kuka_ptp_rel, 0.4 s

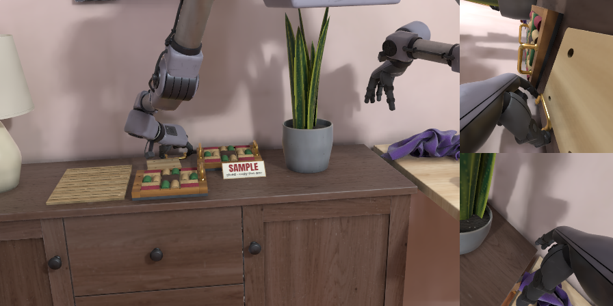R joints -37 28 137 9 -61 23, 301 -328 185, 0 1 -100, 100 0 0, 96, tips 15 -12 123, 26 105 124, 5 106 125, -16 106 122, -40 102 103. L joints 21 12 53 76 -55 -142, 580 241 16, 70 -9 -71, 2 99 -11, 46, tips 13 -4 124, 24 -85 125, 5 -44 67, -11 -40 59, -27 -38 54. Torso joints 599. Base. Camera -1003 505 499, 92 -26 -29, -28 -96 -3

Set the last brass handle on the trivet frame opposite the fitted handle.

R: PTP_REL {A1 0.07, A2 0.03, A3 -0.05, A4 0.03, A5 0.00, A6 0.01}
L: PTP_REL {A1 -8.54, A2 0.21, A3 22.07, A4 -16.33, A5 -2.42, A6 31.45}
L: GRIP(30.6)
L: SET_thumb({thumb_x -1.6, thumb_y -0.8, thumb_z 0.9})
L: SET_middle({middle_x 0.0, middle_y -1.1, middle_z -3.6})
L: SET_ring({ring_x 0.0, ring_y -1.0, ring_z -1.6})
L: SET_little({little_x -0.3, little_y -1.3, little_z -2.0})
